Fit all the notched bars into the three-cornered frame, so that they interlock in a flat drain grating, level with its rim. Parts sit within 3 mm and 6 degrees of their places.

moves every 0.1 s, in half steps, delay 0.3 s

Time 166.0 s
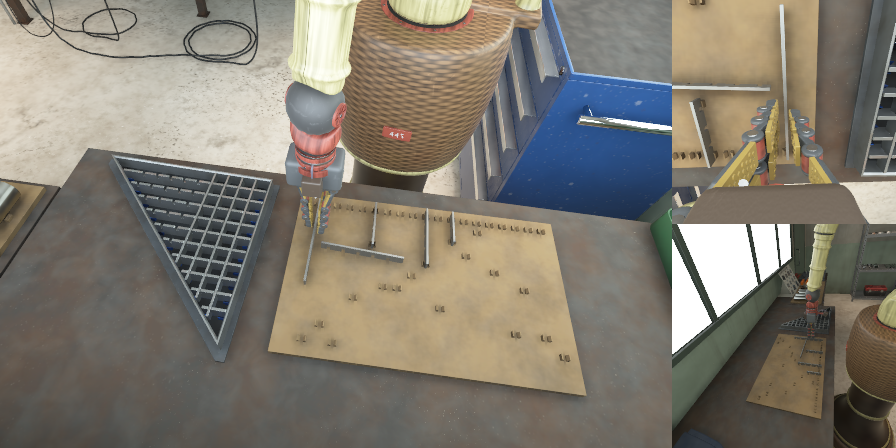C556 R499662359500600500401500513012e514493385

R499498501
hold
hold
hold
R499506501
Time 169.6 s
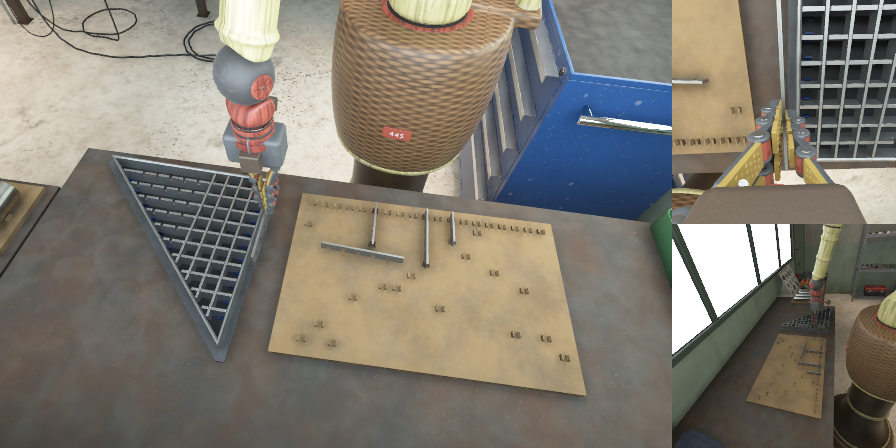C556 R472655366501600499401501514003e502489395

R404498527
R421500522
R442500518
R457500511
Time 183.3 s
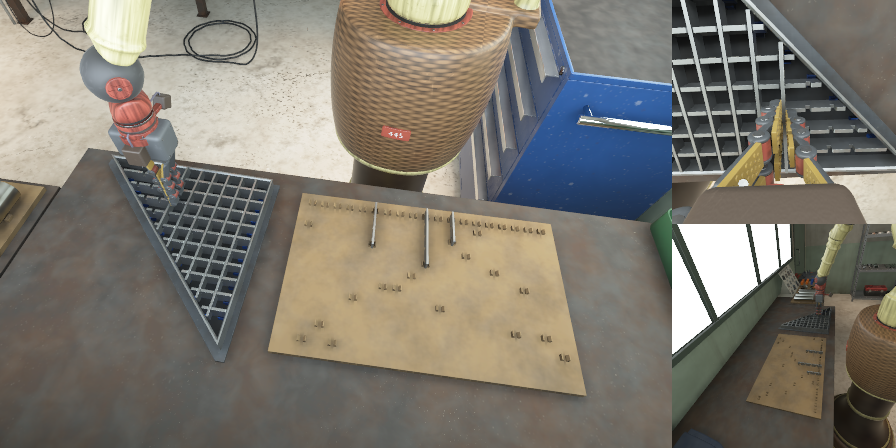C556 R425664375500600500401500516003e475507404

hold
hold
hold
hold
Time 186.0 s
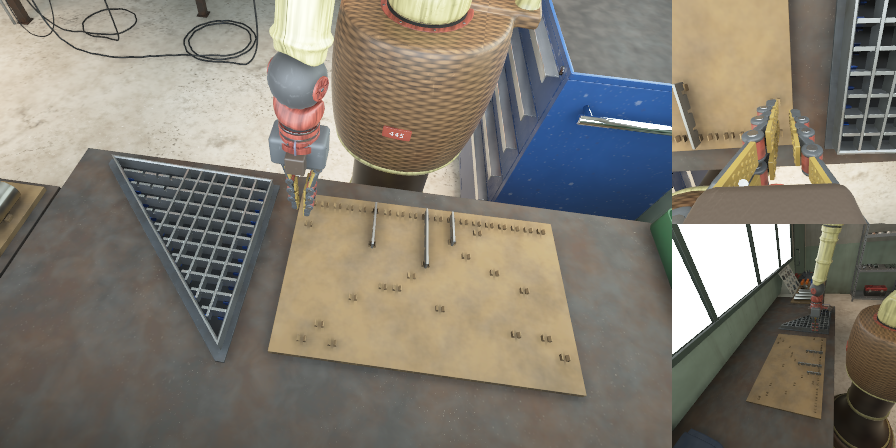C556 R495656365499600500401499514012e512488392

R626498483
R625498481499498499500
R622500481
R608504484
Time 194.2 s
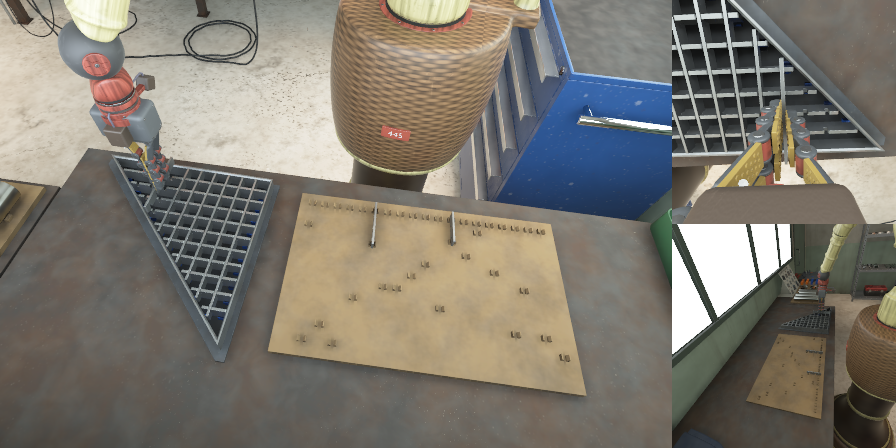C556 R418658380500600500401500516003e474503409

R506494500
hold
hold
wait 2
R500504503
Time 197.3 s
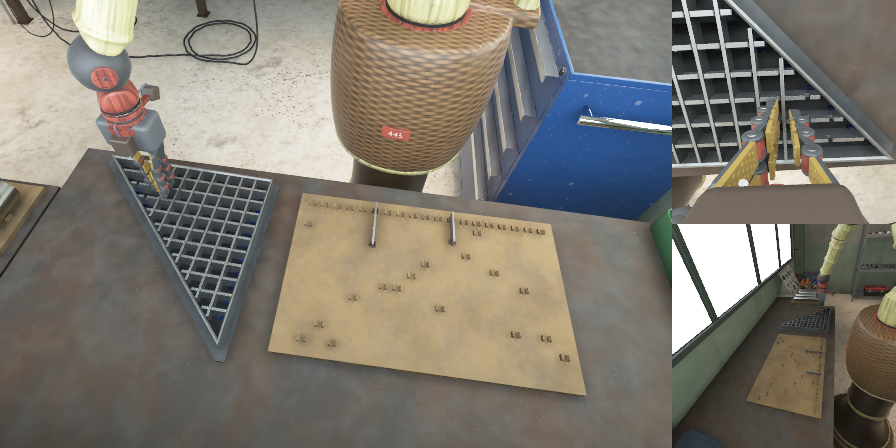C556 R418663380499600500401499516012e472507408

R606486485
R620492483500498500500
R627494481
R630496481500498497500
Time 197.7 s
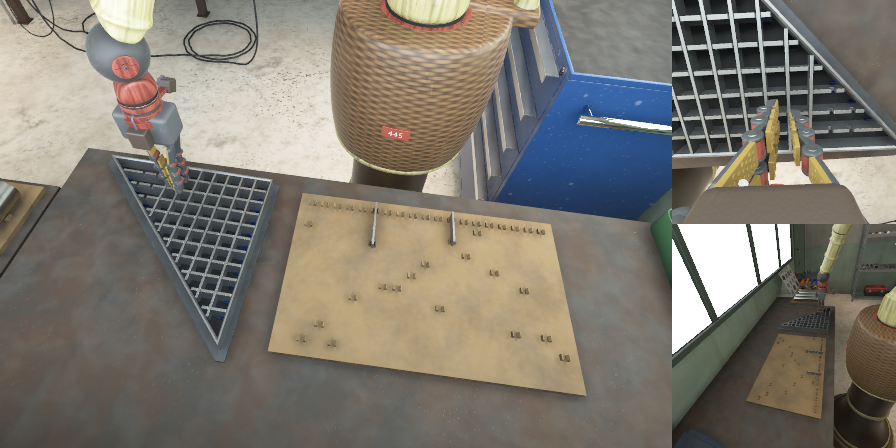C556 R430657378499600500401499516012e480499407

R630498481
R630498481
R630496481499498499500
R630496481
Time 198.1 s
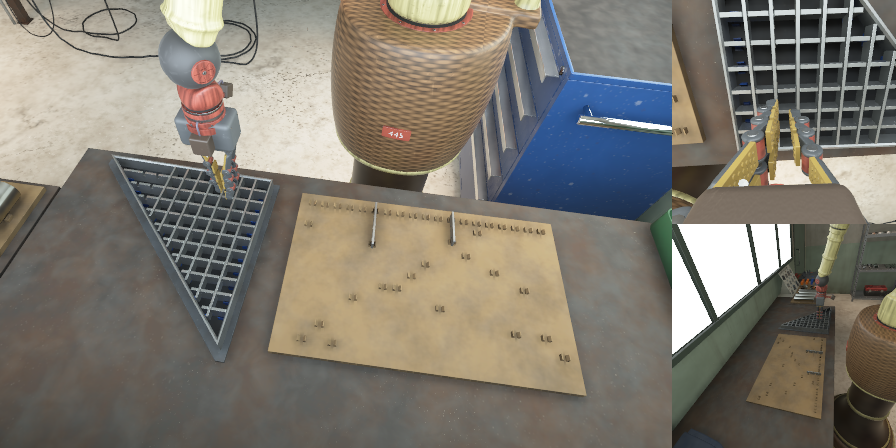C556 R457656374499600500401499515012e492492402

R629496480499498499500
R627498481500498497500
R627498481
R625500481
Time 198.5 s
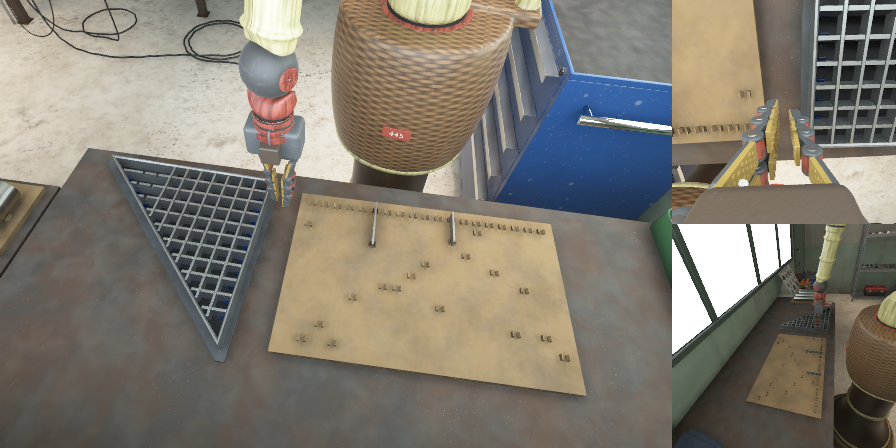C556 R485656370499600500401499514012e507488396

R612504483499498499500
R593506487
R569512491
R547516493
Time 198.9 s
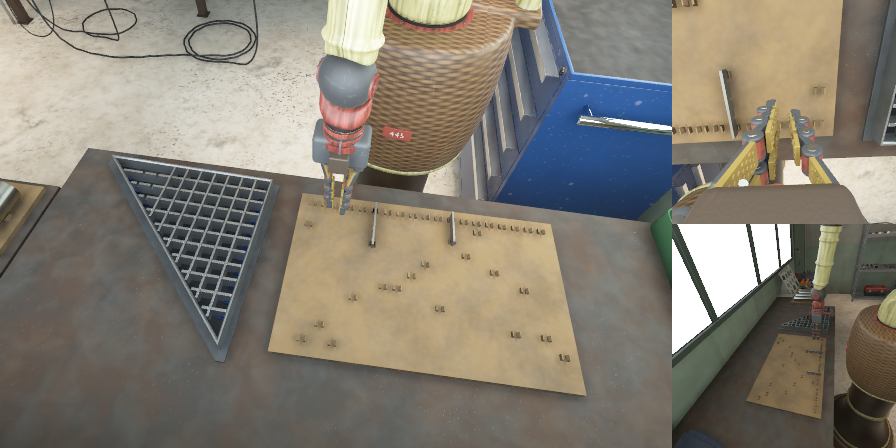C556 R512656366499600500401499513012e524486389

R524518496
R507518499
R500510500
R500502503
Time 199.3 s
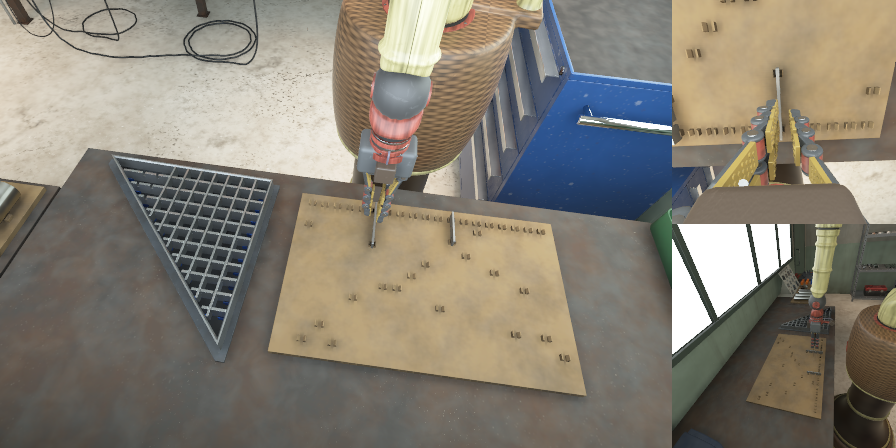C556 R529659364499600499401499512012e534488385

hold
hold
hold
hold
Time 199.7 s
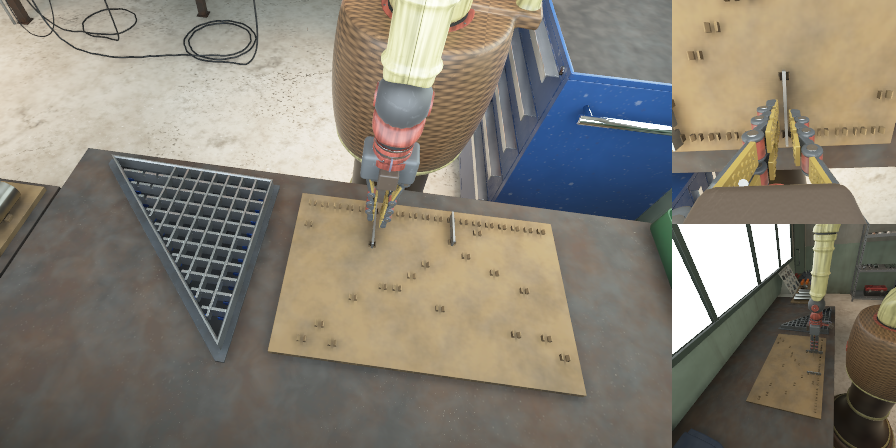C556 R530662363499600499401500513012e535490382

R496498501
hold
hold
hold
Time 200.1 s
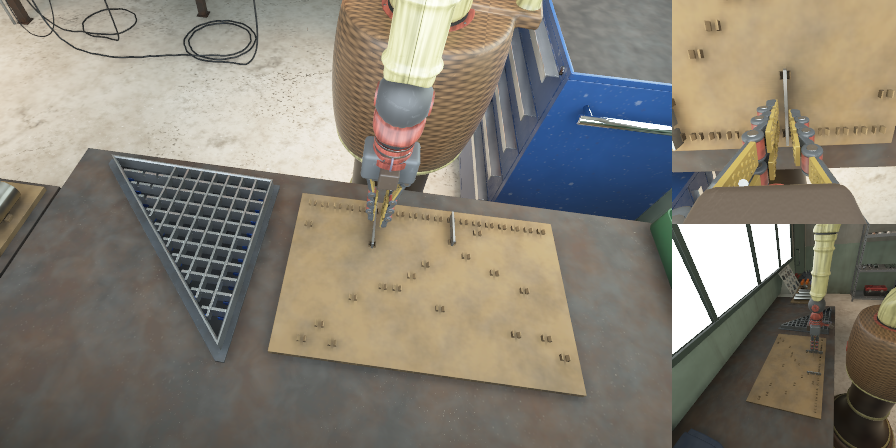C556 R530662363500600499401500512012e535490382

R497506503
R494516503
R496518501501500499500
R499512501
R500508503
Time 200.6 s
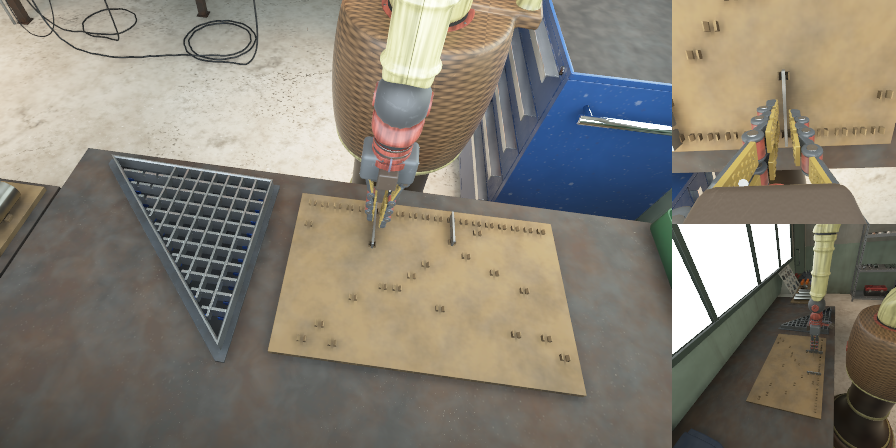C556 R529663363500600499401500512012e534491382

R499504504
hold
hold
hold
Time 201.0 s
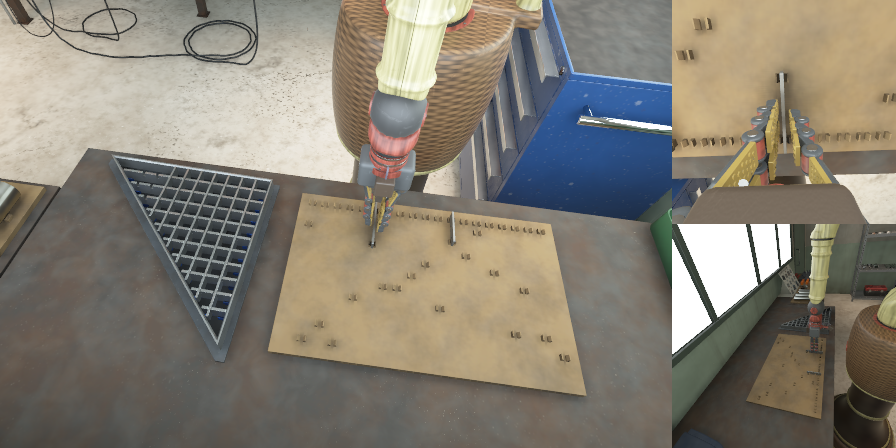C556 R529667363500600500401500512012e533494380

R499498501499500499488
hold
hold
R500496503500500500500
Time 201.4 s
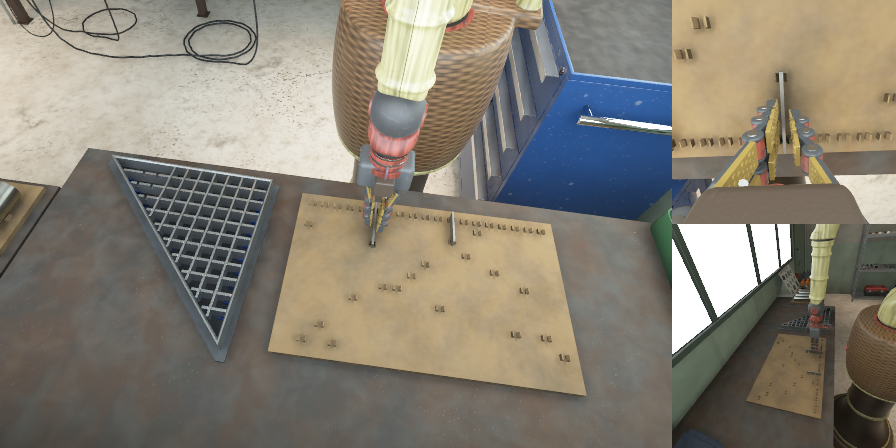C556 R529667363500600500401500512012e533495379

hold
hold
hold
hold
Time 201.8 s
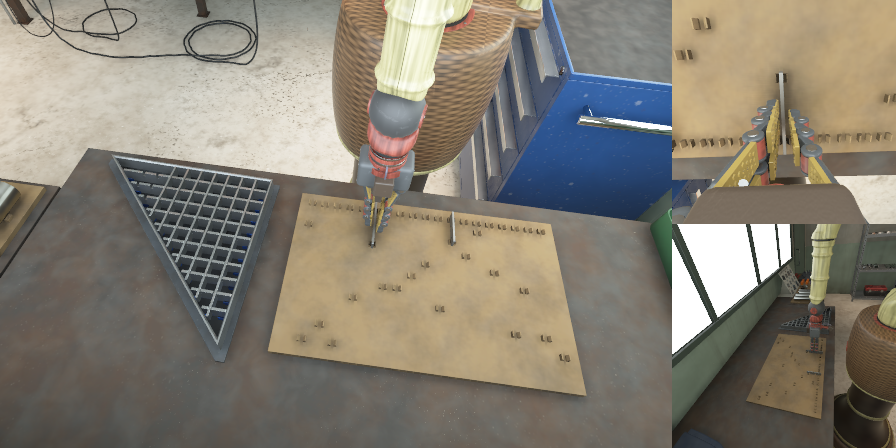C556 R529667363500600500401500512009e533495380

hold
hold
hold
hold
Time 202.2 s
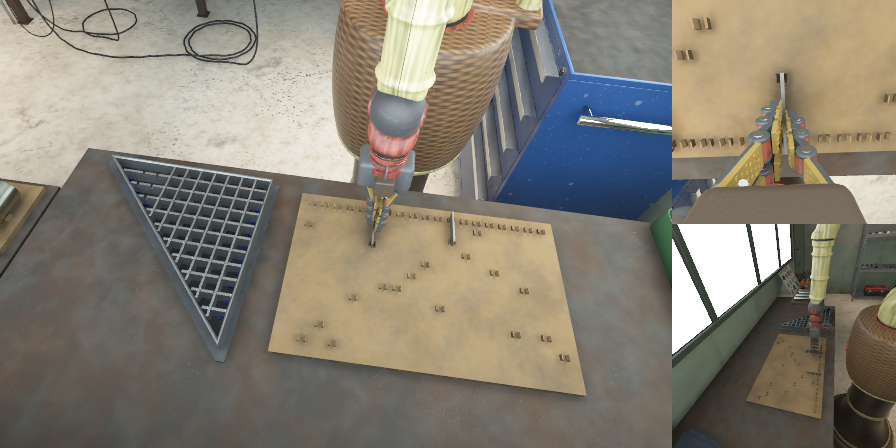C556 R529667363500600500401500513003e533495380

R500486503
R500474503
R499464501
R496460504
R480462505
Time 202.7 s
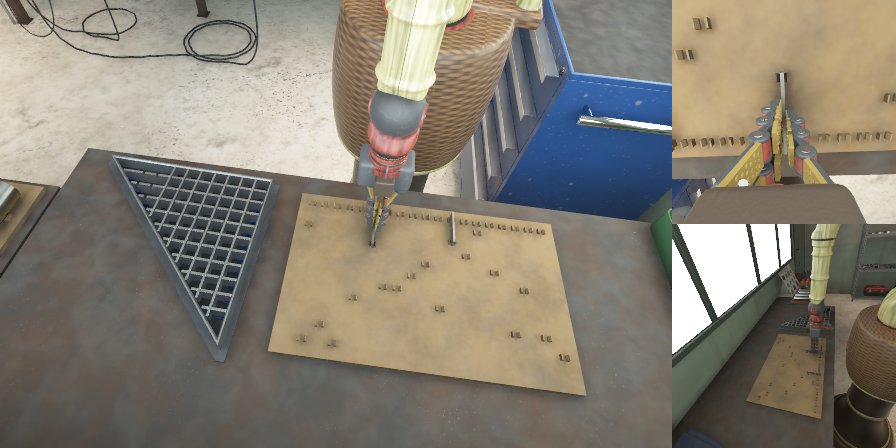C556 R529666363500600500401500513003e533494381

R462468510
R436476512
R414482518
R391490523
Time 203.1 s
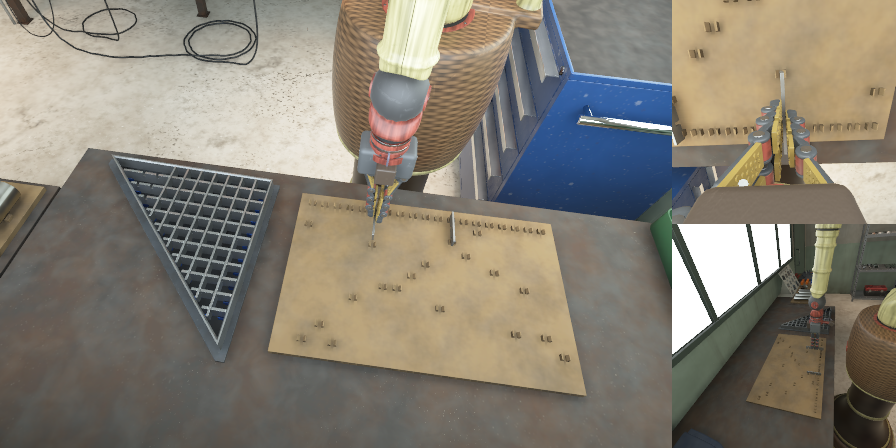C556 R527658364500600499401500512003e533487385

R375494527
R368498528500502503500
R368498528
R370498530501502501500
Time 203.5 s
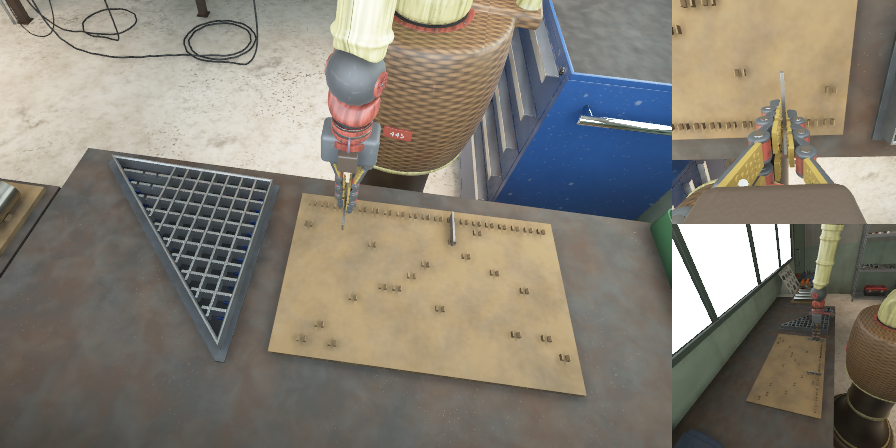C556 R510655367501600499401501512003e522485392

R368498528
R367498527501502504500
R370498527501502504500
R370498527
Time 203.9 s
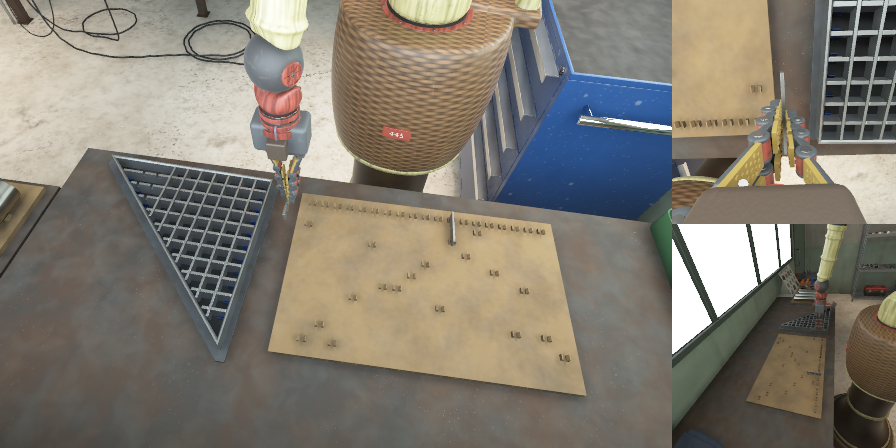C556 R481655372501600499401502514003e505487399

R370498527
R370498527
R371498526500502503500
R385498523
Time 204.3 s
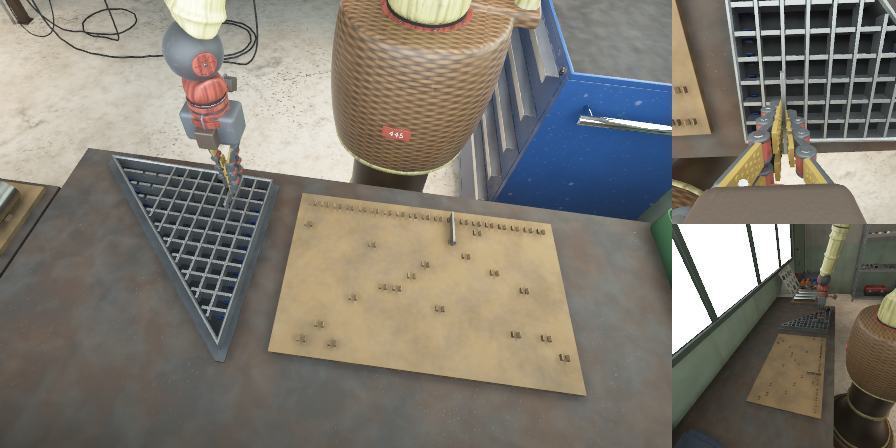C556 R452655378501600499401501515003e490492405

R402498520
R428500515
R449502511
R470506507
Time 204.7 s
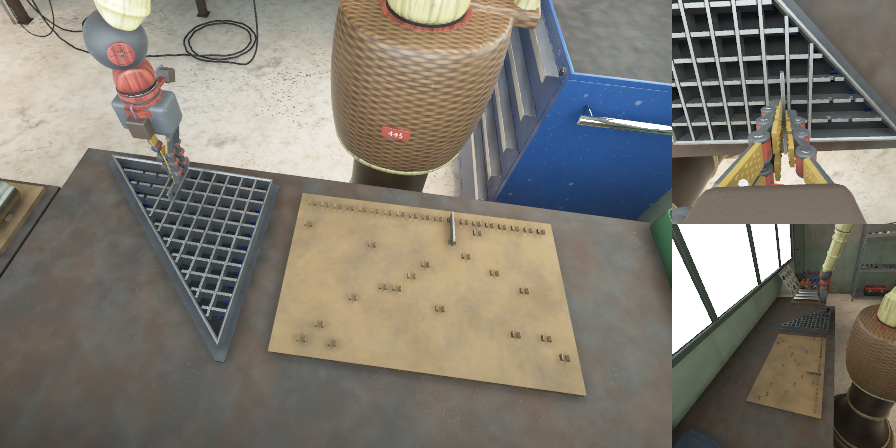C556 R425655383501600499401501516003e477499410

R484508504
R496506504
hold
R501496501
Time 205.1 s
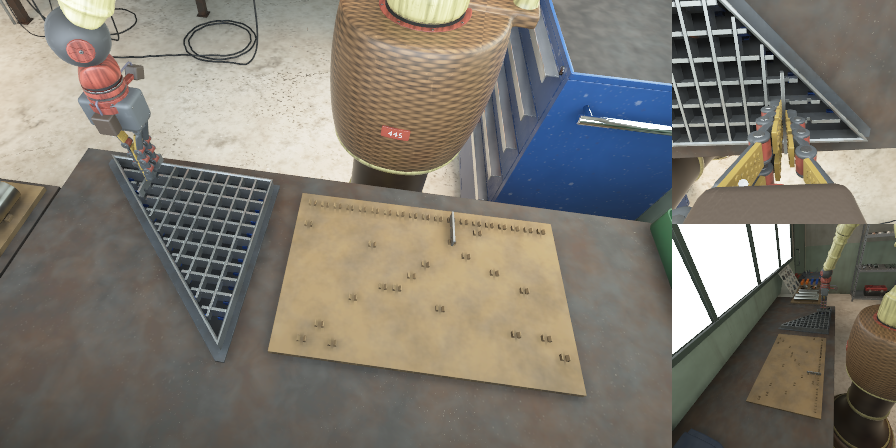C556 R412656385500600499401500516003e471504412

hold
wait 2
R506496500
hold
hold
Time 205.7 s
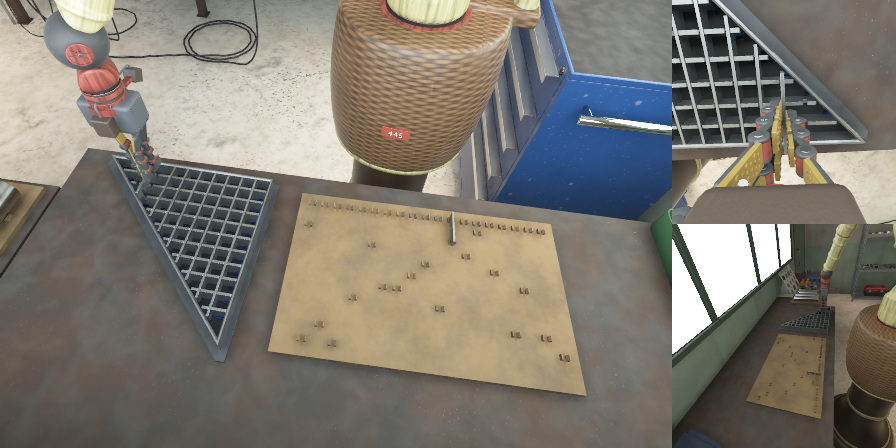C556 R411658385500600499401500516003e470505412

hold
R501502501501502501500
R501508501
R503512500
R503510500
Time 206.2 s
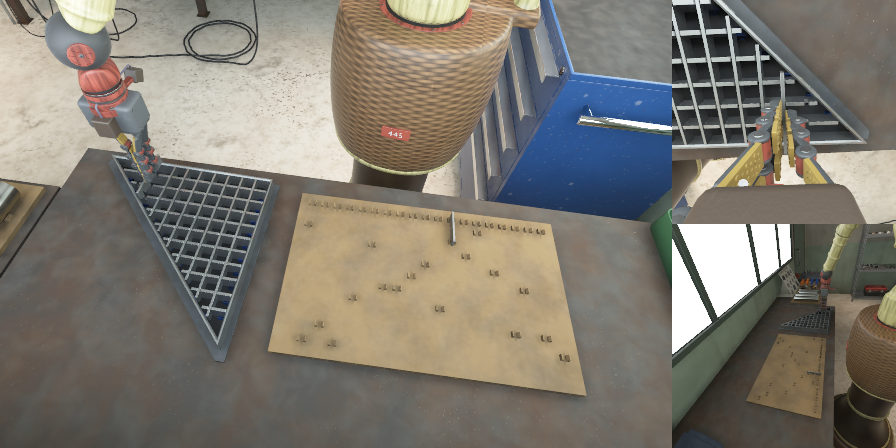C556 R412658385500600499401500516003e471505412

R503508503
R503508503
R504508501
R504506501
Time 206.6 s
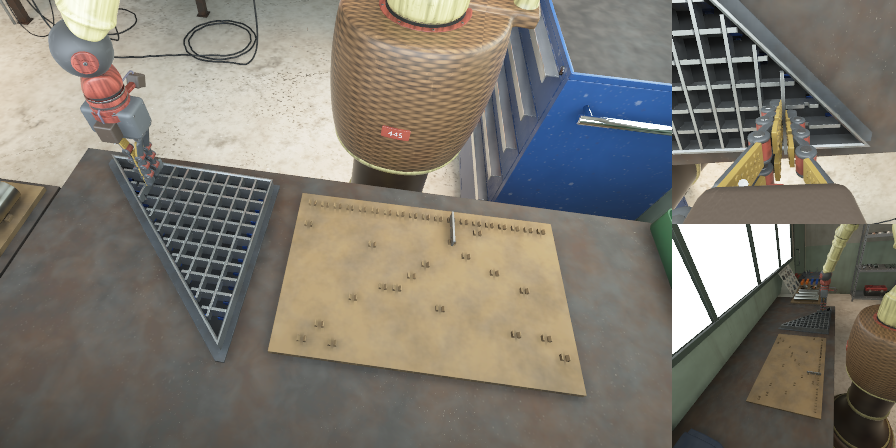C556 R411661385499600500401499517003e470507411

R501502501
hold
hold
hold
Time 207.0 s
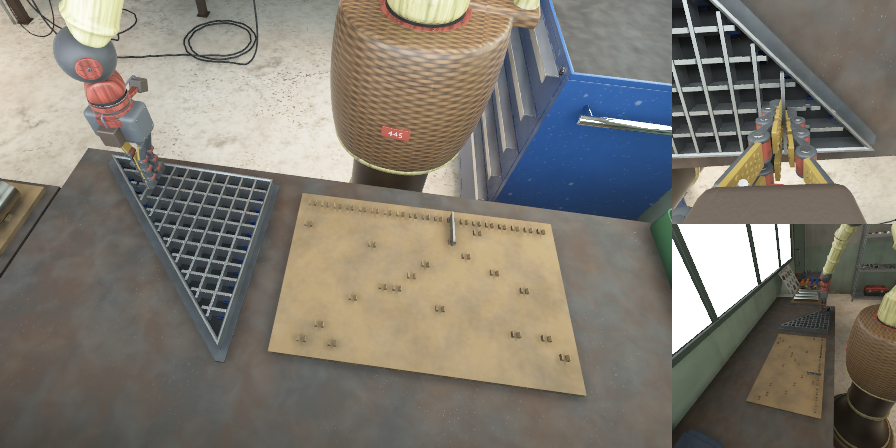C556 R412663385499600500401499517003e469509411

hold
R503496500500500500510
R503496500500500500506
hold
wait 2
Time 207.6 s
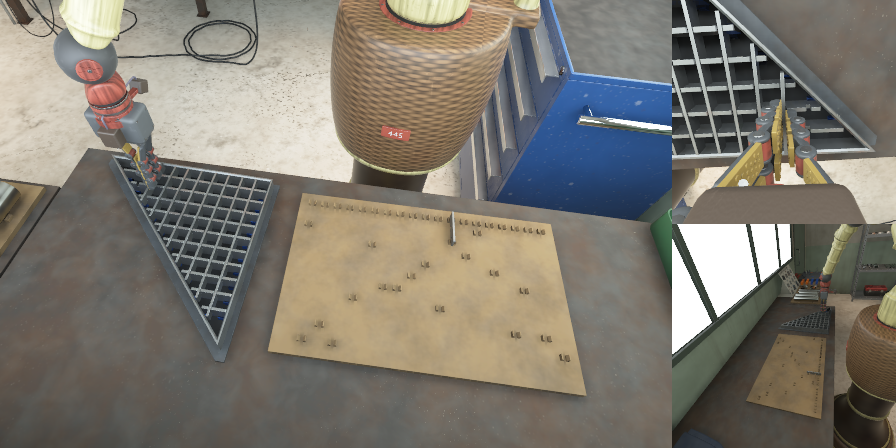C556 R412663385500600500401499517003e469509411

hold
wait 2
R508482500
R517468500
R538466496
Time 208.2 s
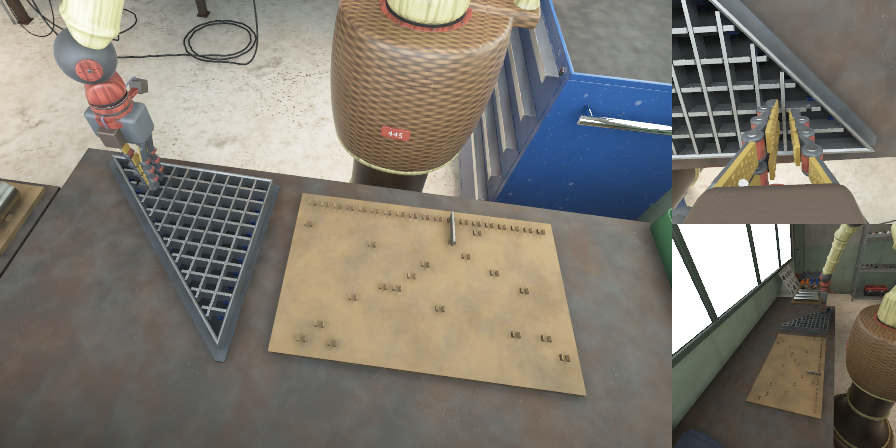C556 R412663385500600500401499517012e469509411

R562472492
R589480488
R609486485
R623492483
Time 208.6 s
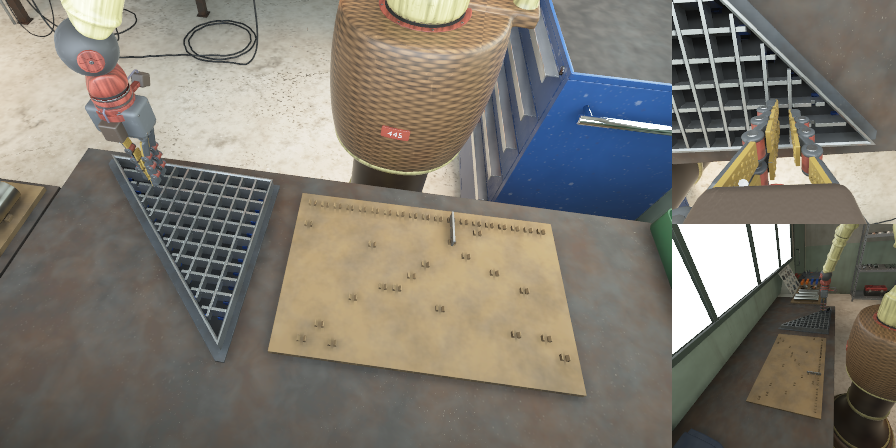C556 R415659385499600500401499517012e472504411

R627496481500498500500
R629498483
R627496481
R626496483
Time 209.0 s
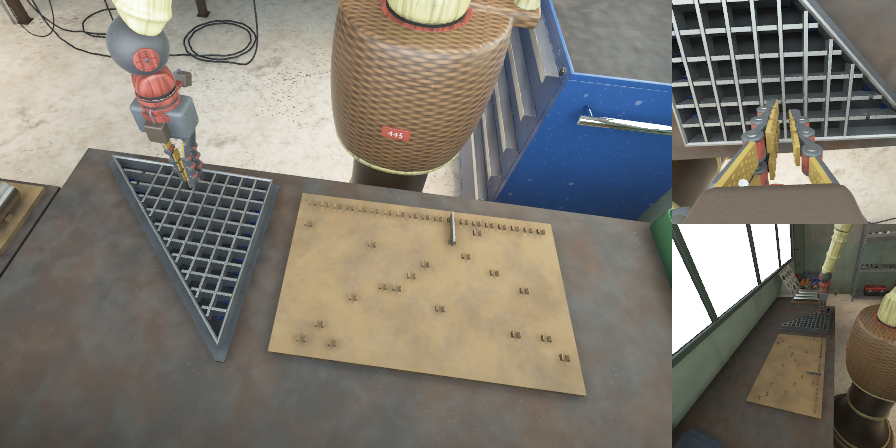C556 R437656381499600500401499517012e483496408

R626496483500498497500
R629498483
R627498481
R627498481497498497500
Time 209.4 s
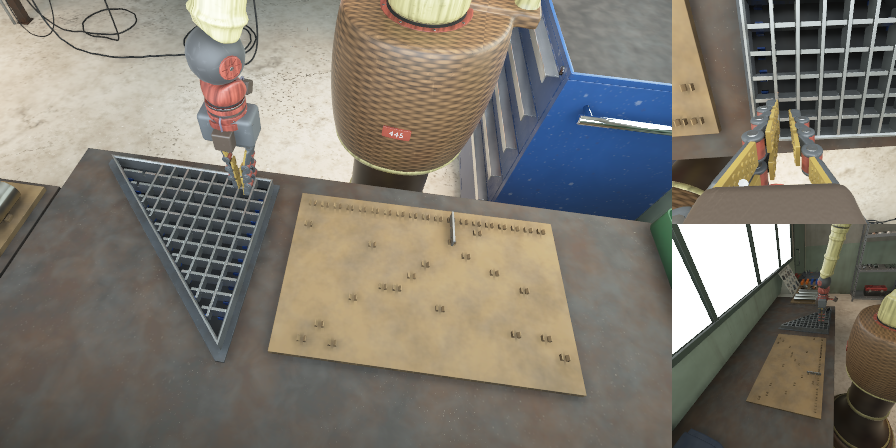C556 R465656377498600500401498516012e496490402

R627496481
R629496483
R626498480
R626498480500498497500
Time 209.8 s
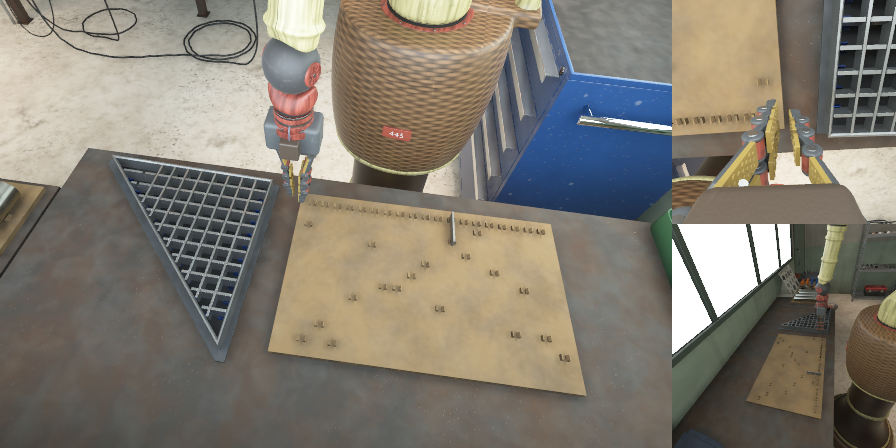C556 R492656373499600500401499514012e511487396

R625498481
R625496481
R626496480
R625498479
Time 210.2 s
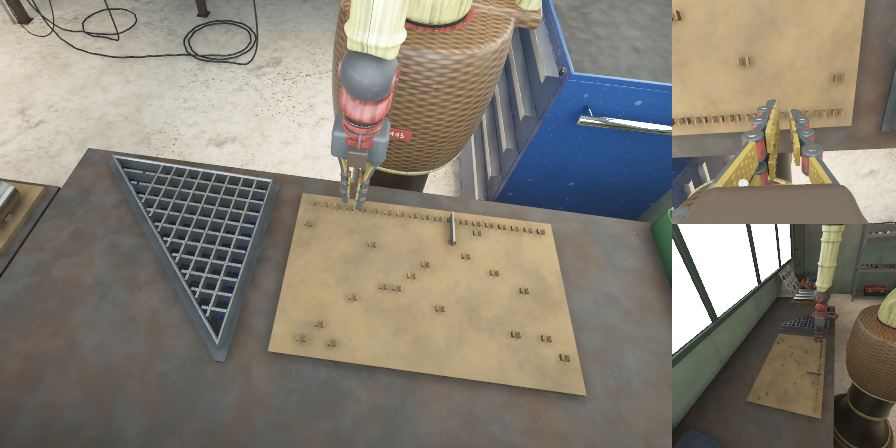C556 R520656369499600499401499513012e528485389

R620500480
R605502481500498500500
R588504484
R565510486
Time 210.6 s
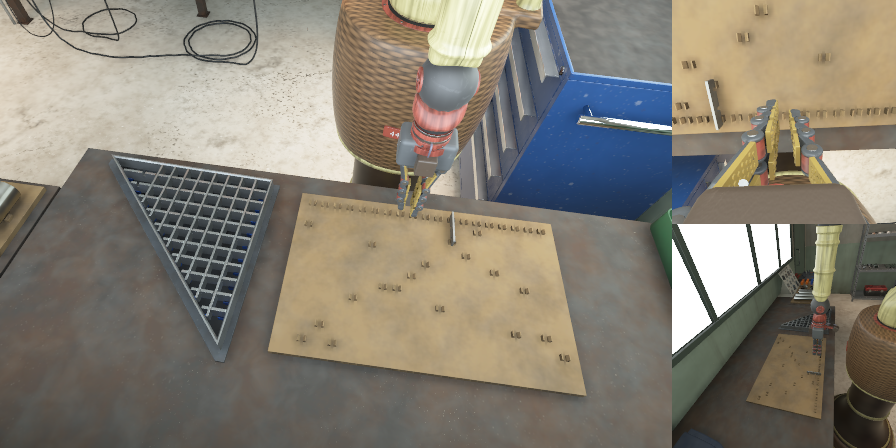C556 R548656366500600499401500513012e549484382

R544516493
R523518497
R509518497
hold
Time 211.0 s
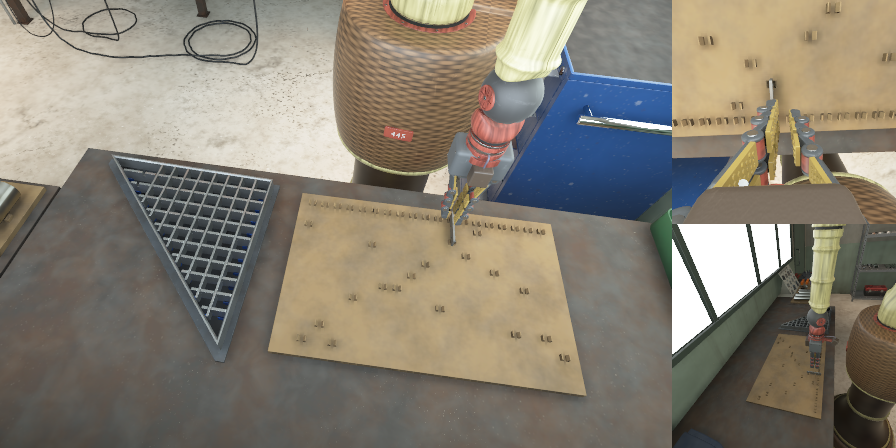C556 R568658363499600500401499512012e564486381

R499502501499500499500
hold
hold
hold
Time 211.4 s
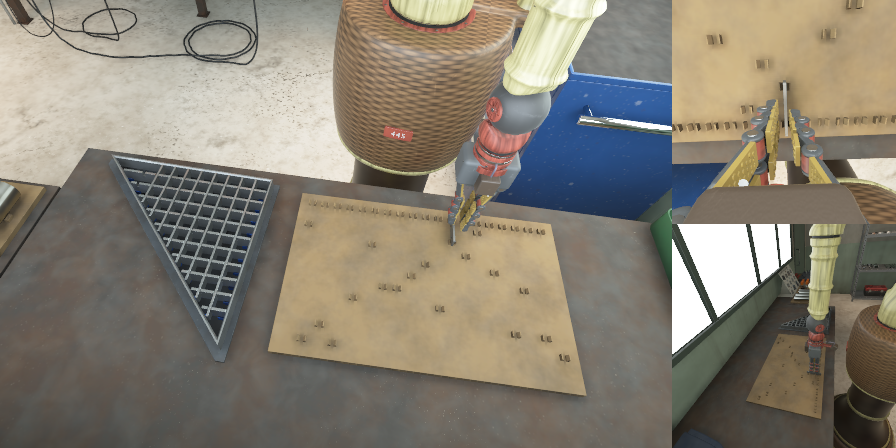C556 R571662362500600500401500512012e567490378

hold
hold
R496496501
hold
hold
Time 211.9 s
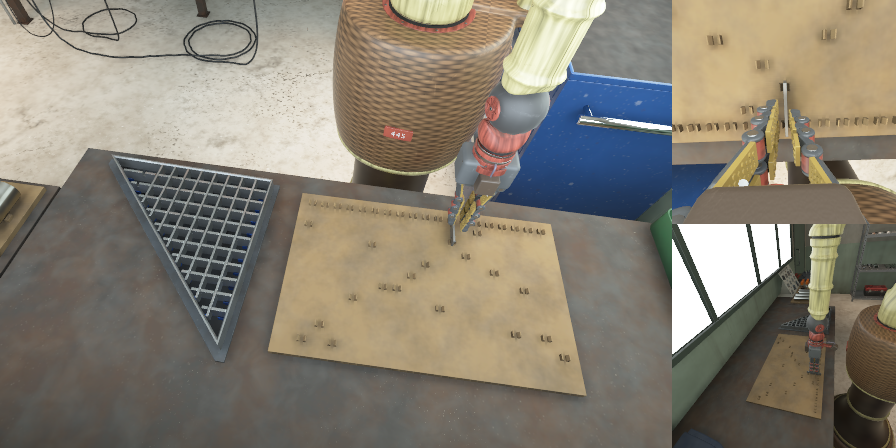C556 R571662362500600499401500512012e567490378

hold
R500508503
R499516504
R497516503
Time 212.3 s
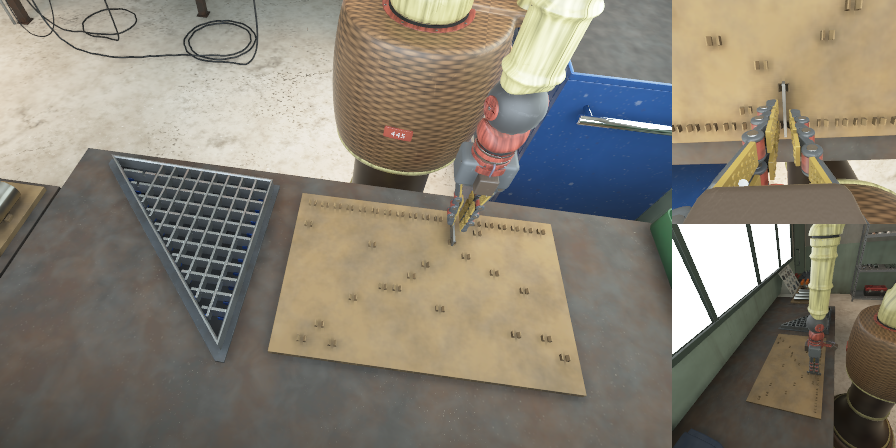C556 R571662362500600499401500512012e567490378

R497512503
R499508504
R499504504
R499500501
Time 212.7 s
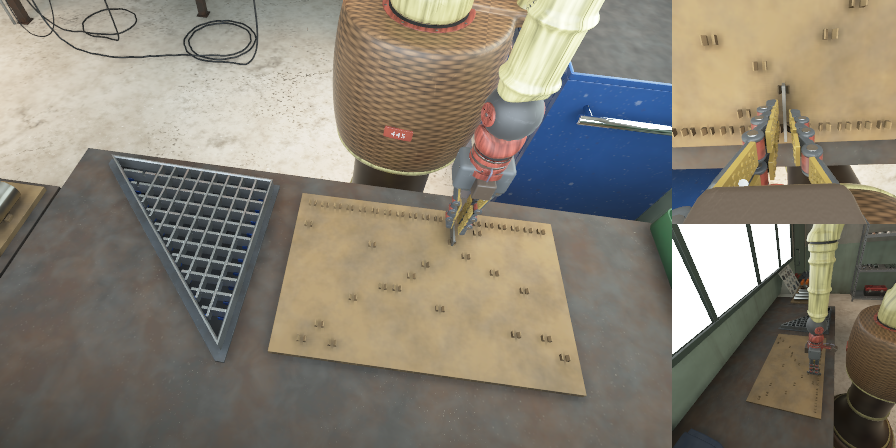C556 R570665362500600499401500512012e567492376

hold
hold
R499498501500502500488
hold
hold
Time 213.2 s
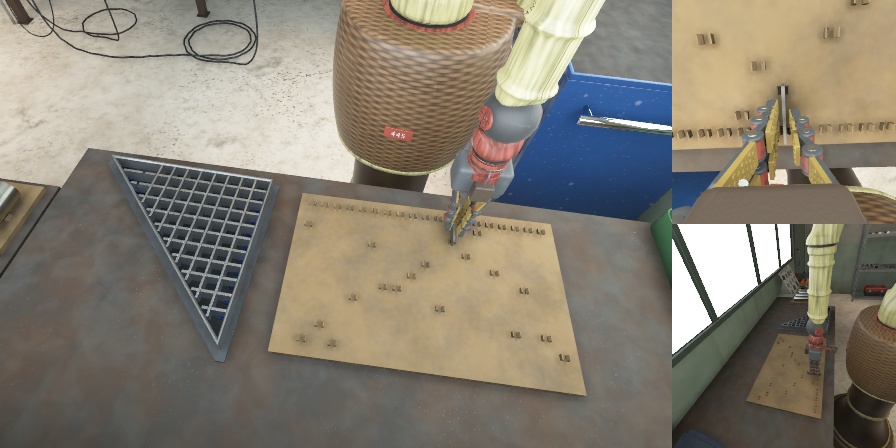C556 R570667362500600499401500512012e567494375

hold
hold
hold
hold
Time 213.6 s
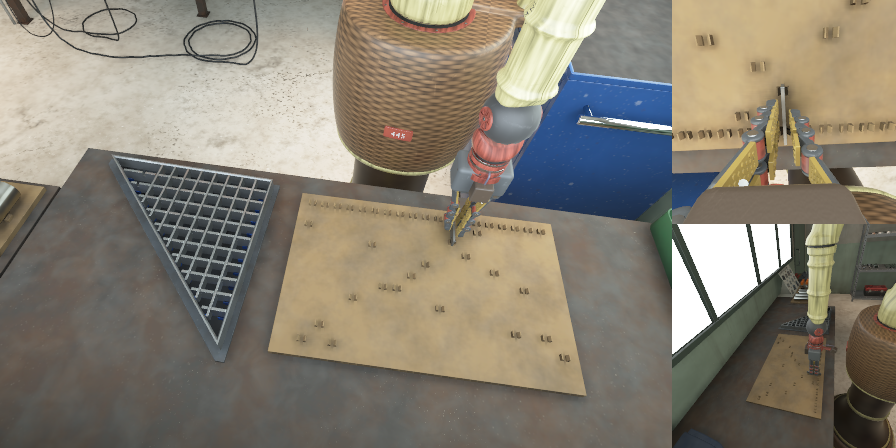C556 R570667362500600500401500513012e567494375

hold
hold
hold
hold
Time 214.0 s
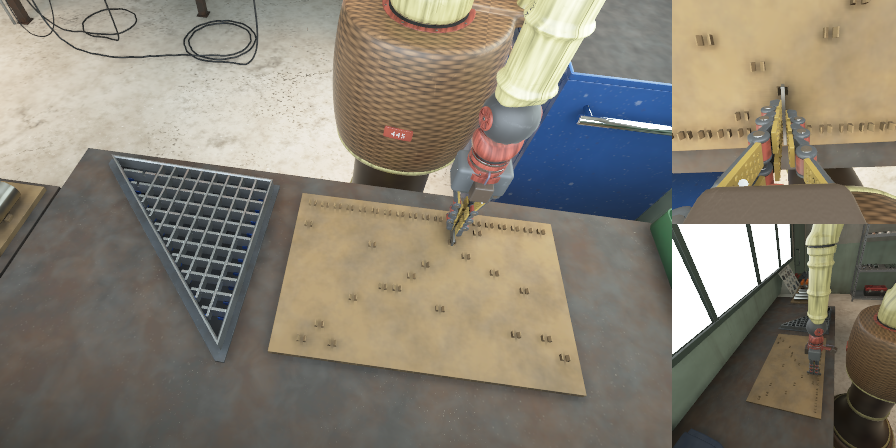C556 R570667362500600499401500513003e567494375

hold
R500484503
R500472503
R500464503
R496462504
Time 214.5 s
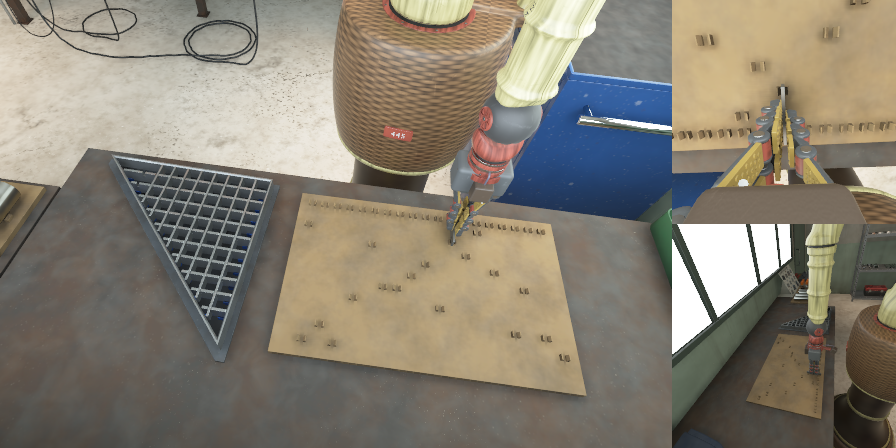C556 R570667362500600499401500513003e567494375

R482462501
R462466501
R438476499
R415484502
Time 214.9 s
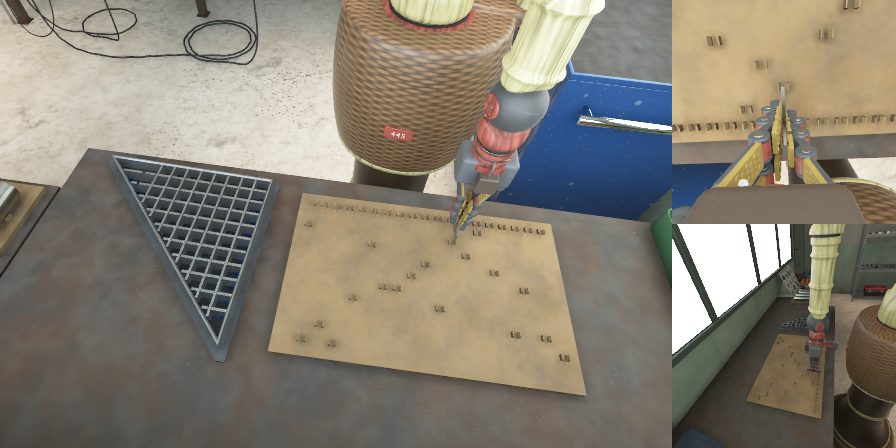C556 R570661362500600499401500513003e566488379

R394490500
R378494499500500500500
R371496500
R368496500
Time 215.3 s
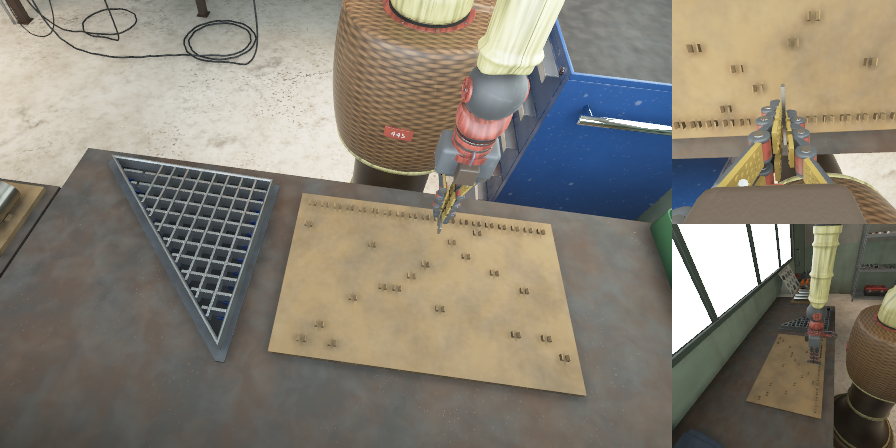C556 R558656362500600499401500513003e556484381

R370498502
R370498502
R370498504500502503500
R368498509
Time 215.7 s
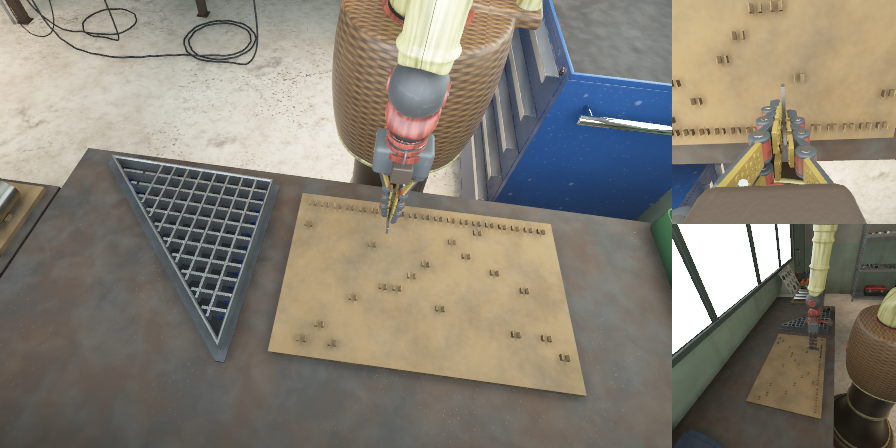C556 R531655361501600499401501513003e535484383

R368498512
R370498513
R371498517
R370498521
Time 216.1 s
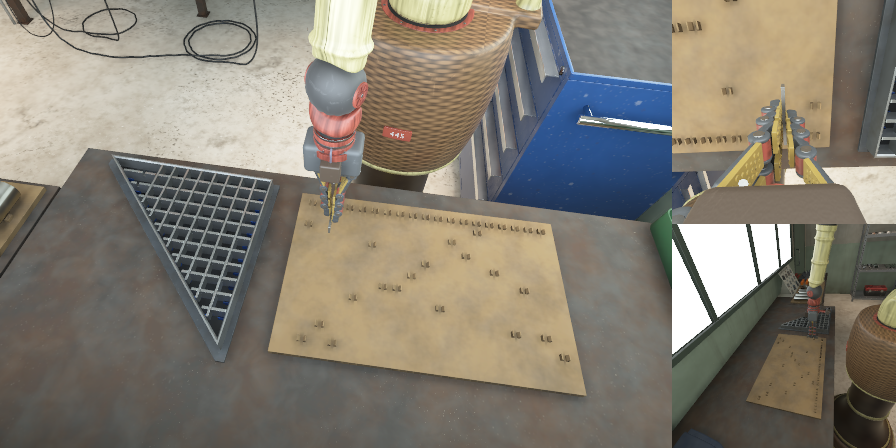C556 R503655361501600499401501514003e516485387

R372498527
R374498531500502503500
R377498537
R377496543
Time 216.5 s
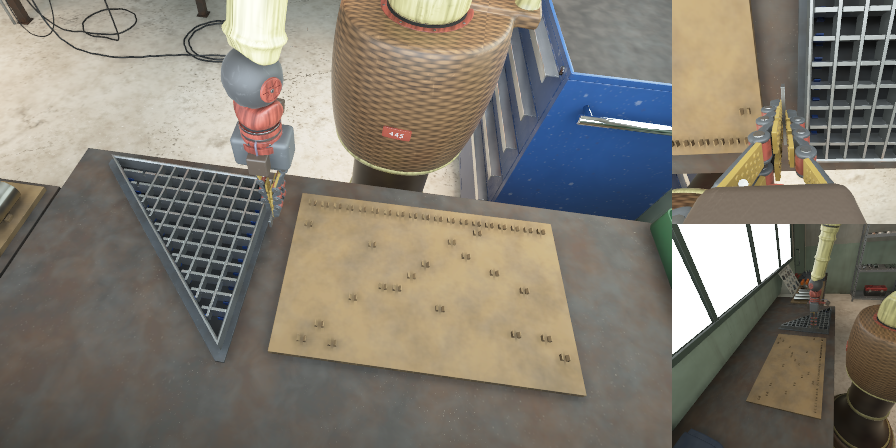C556 R475655364501600499401501514003e500489393

R379496548
R382498551
R384498553
R386498553501502504500
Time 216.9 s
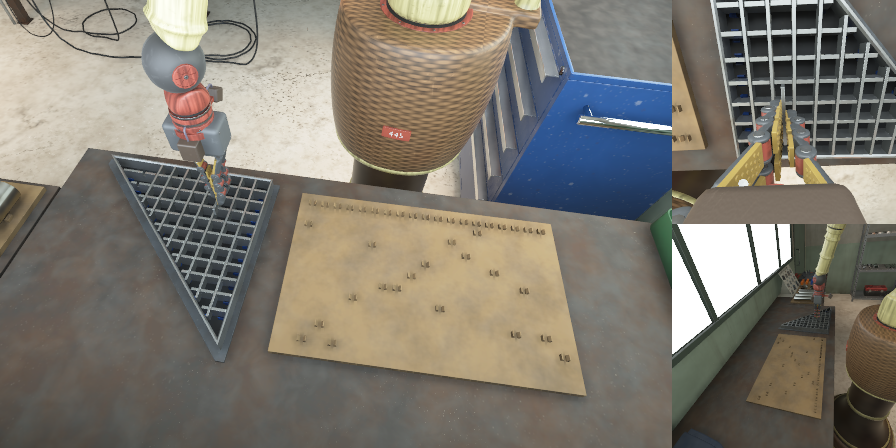C556 R447655372501600499401501515003e486493401

R399498549
R415498542
R436500532
R455502522
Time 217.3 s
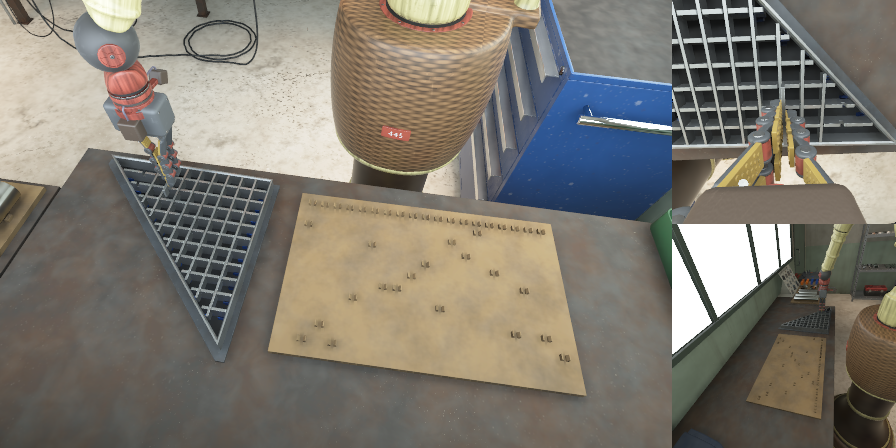C556 R422655382501600499401501515003e474499409

R474506514
R487508507
R497506503
hold
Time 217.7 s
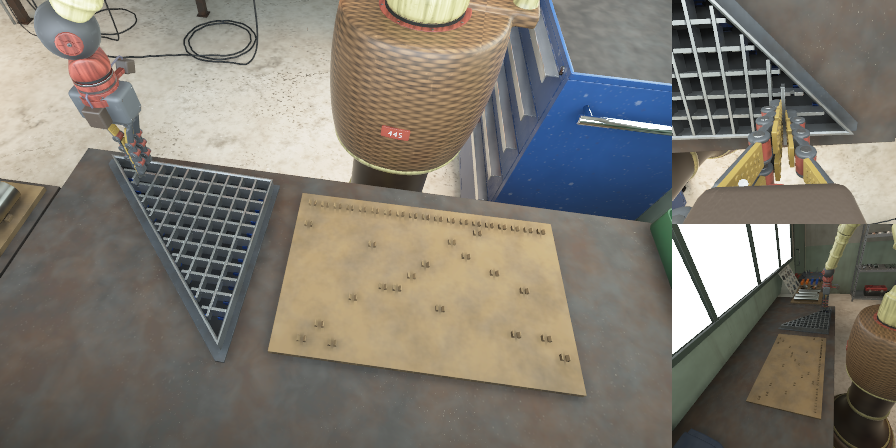C556 R407656389500600499401500516003e467504414

R501494501
hold
Re500516500
hold
